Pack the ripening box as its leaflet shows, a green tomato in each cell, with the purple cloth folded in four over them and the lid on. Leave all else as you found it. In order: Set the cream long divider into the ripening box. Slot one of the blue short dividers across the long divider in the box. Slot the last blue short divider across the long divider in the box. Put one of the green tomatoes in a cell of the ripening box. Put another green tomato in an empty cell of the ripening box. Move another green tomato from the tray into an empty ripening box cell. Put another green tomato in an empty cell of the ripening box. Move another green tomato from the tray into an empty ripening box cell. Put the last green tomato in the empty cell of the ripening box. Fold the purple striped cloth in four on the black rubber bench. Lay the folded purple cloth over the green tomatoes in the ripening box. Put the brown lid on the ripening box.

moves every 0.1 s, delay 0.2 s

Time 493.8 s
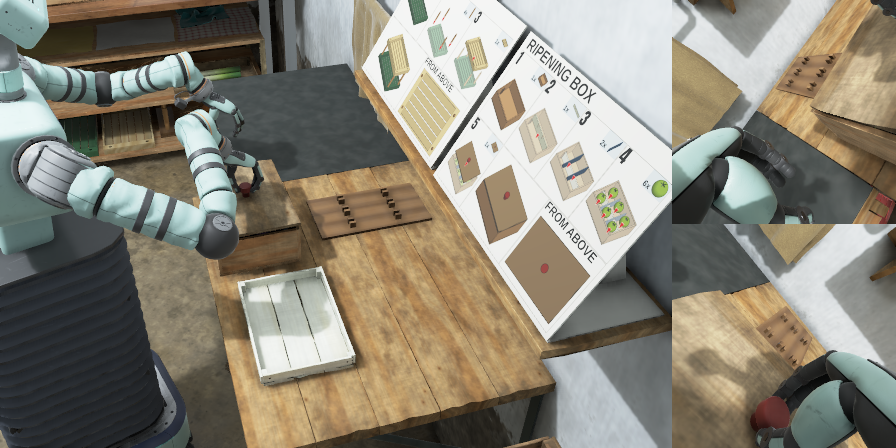C539 R446751595501600495596500527022t512520604i518556605m504553606e439726521 L428748652500600500400500495030t512482605i518440605m503439605e343731681

R498498503501500500500
R498499501502500500500
R499501500503500501500
R499502498503500501500
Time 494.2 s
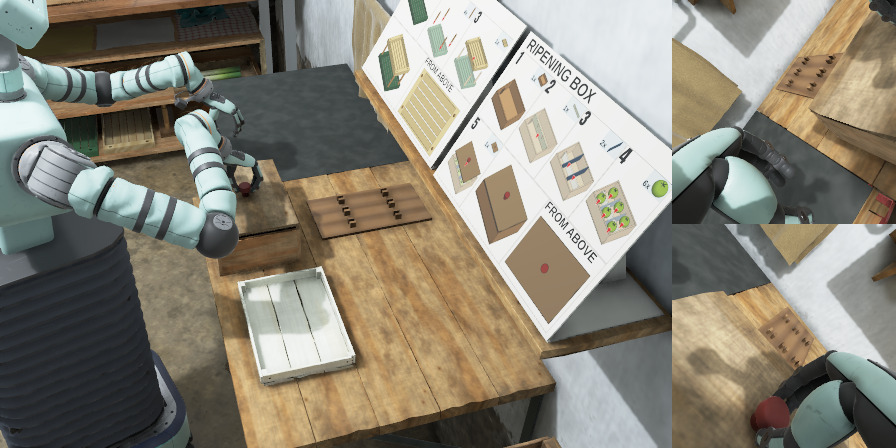C539 R446751597501600496596500527022t512520604i518556605m504553606e439727521 L428748652500600500400500495030t512482605i518440605m503439605e343731681

R499501498
R499500499502500500500
R499500499
hold
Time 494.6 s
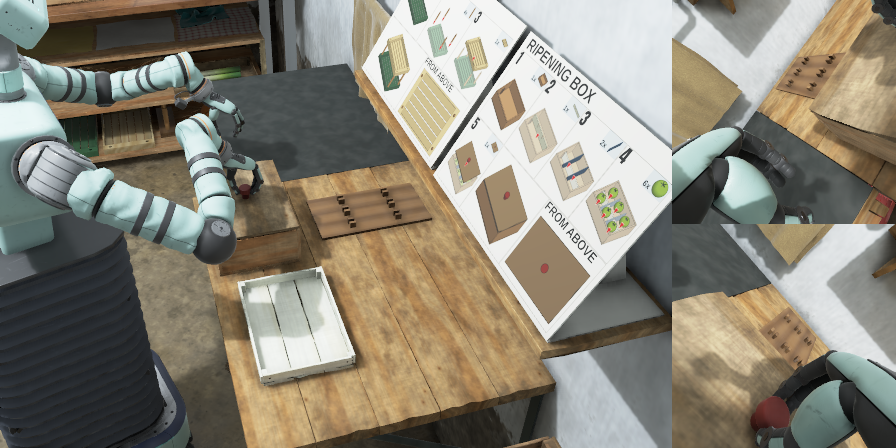C539 R446753596500600499596500527022t512520604i518556605m504553606e438729519 L428748652500600500400500495030t512482605i518440605m503439605e343731681

hold
Rt500509498i500493499m500497499
Rt500501500i500500501m500499500
R499498499t500499500i500501500m500501500
Rt500499500i500502499m500502500
Rt500498500i500502499m500503500
Rt500497500i500503500m500503500
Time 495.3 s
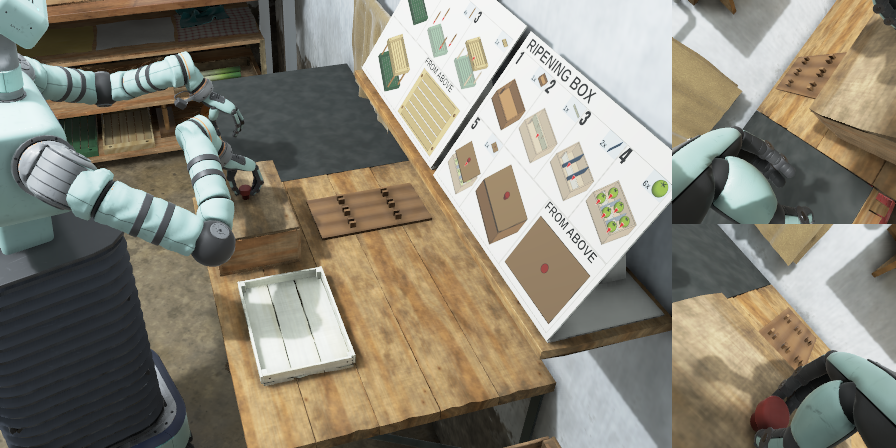C539 R446753596500600501596500527025t513519605i518558606m503554606e438729519 L428748652500600500400500495030t512482605i518440605m503439605e343731681

Rt500492500i500508500m500511500
Rt500492500i500509500m500513500
hold
R499499499
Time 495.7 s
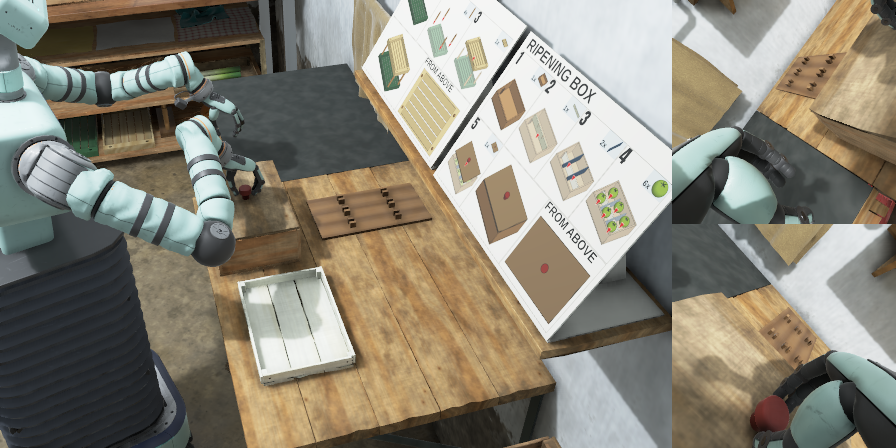C539 R446753596500600500596500527036t513514605i518563605m503561606e438729519 L428748652500600500400500495030t512482605i518440605m503439605e343731681

Rt500499500m500501499
R499498499
hold
hold
R499489500t500496500i500505500m500505500
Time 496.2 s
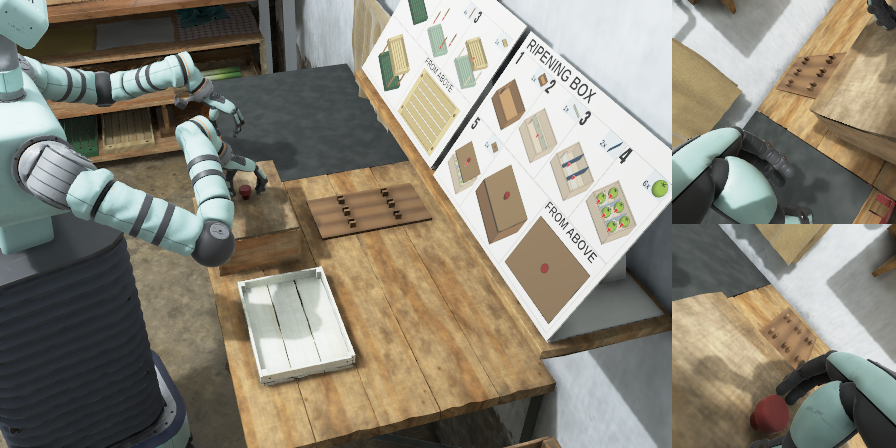C539 R446753596500600501596500527046t512509605i518568605m503568605e438729518 L428748652500600500400500495030t512482605i518440605m503439605e343731681

R499478499
R500467495
R502462489
R506469475e507478480
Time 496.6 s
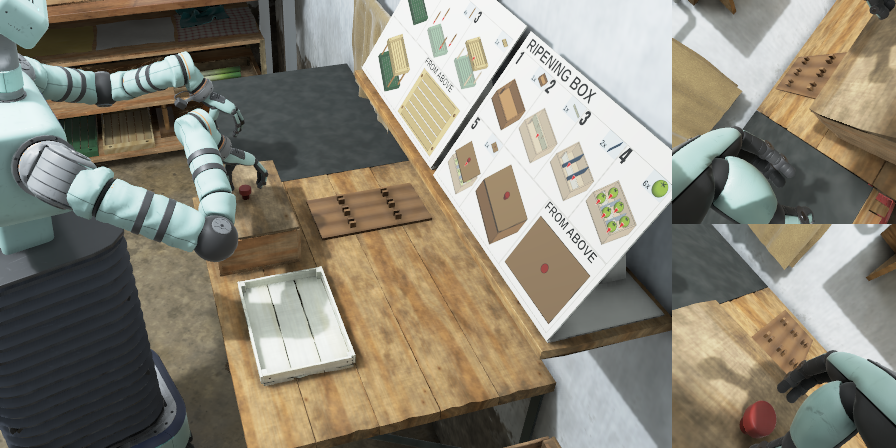C539 R446745595500600501596500527054t512506605i518573605m503573605e441723519 L428748652500600500400500495030t512482605i518440605m503439605e343731681

R510479463e499489465
R512486457e493495457
R512489456e488497456
R510491461e487498461
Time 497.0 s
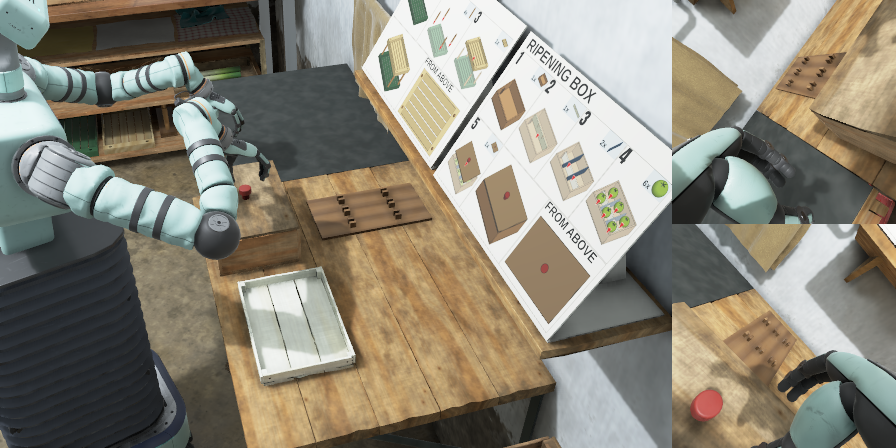C539 R450735581500600501596500527055t512506605i518573605m503573605e441716505 L428748652500600500400500495030t512482605i518440605m503439605e343732681

R508492468e487498469
R506494477
R503496486
R501498493
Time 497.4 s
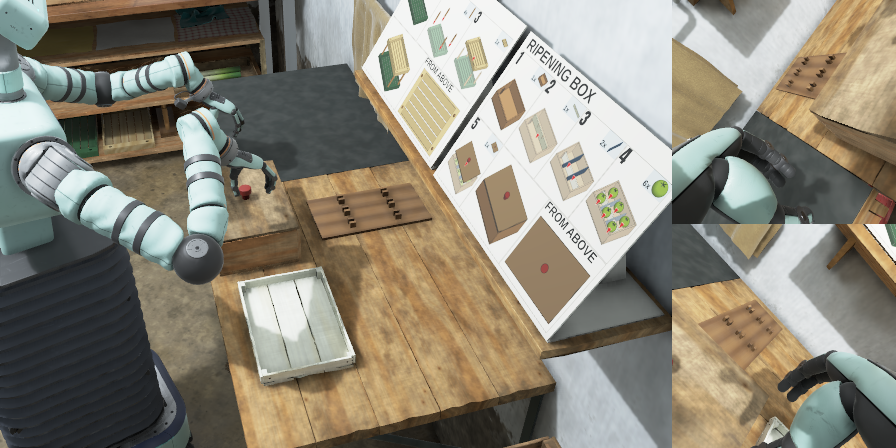C539 R454732566500600501596500527055t512506605i518573605m503573605e435715490 L428748652500600500400500495030t512482605i518440605m503439605e343731681

hold
hold
hold
hold
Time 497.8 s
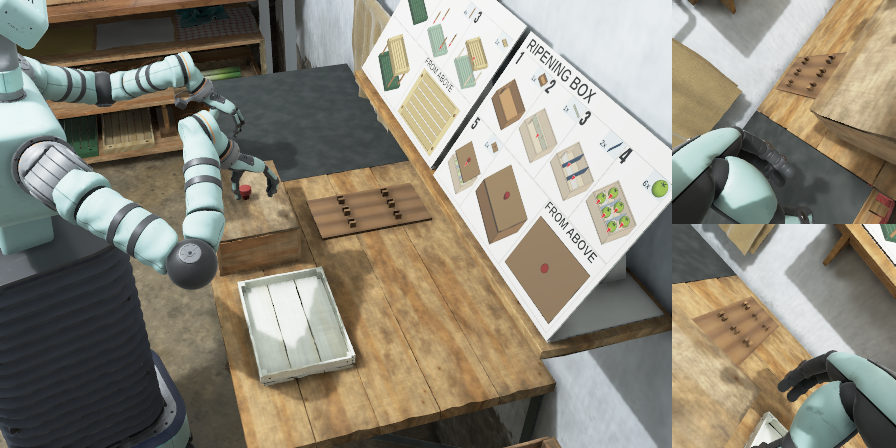C539 R455732565500600501596500527055t512506605i518573605m503573605e434714488 L429748652500600500400500495030t512482605i518440605m503439605e343731681

hold
hold
hold
hold
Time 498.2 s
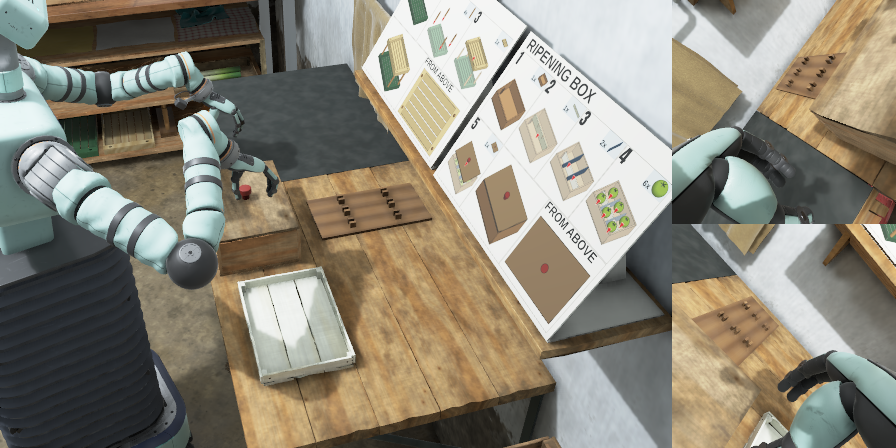C539 R455732565500600501596500527055t512506605i518573605m503573605e435714488 L428748652500600500400500495030t512482605i518440605m503439605e343731681

hold
hold
hold
hold
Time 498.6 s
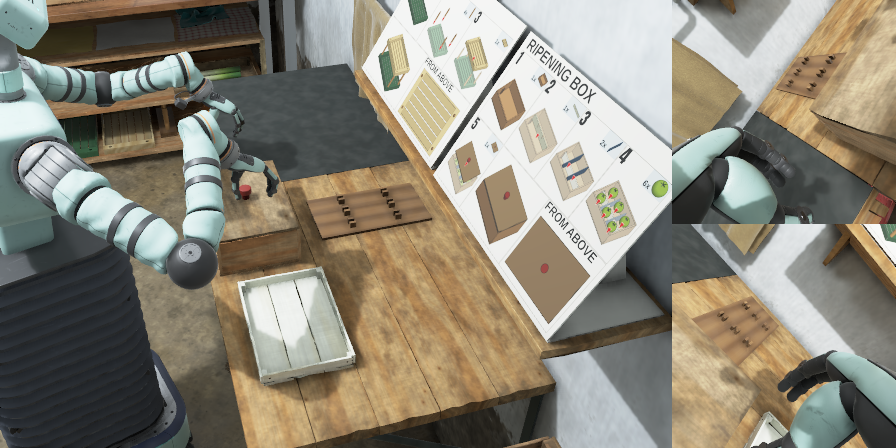C539 R455732565500600501596500527055t512506605i518573605m503573605e435714488 L428748652500600500400500495030t512482605i518440605m503439605e343731681

done
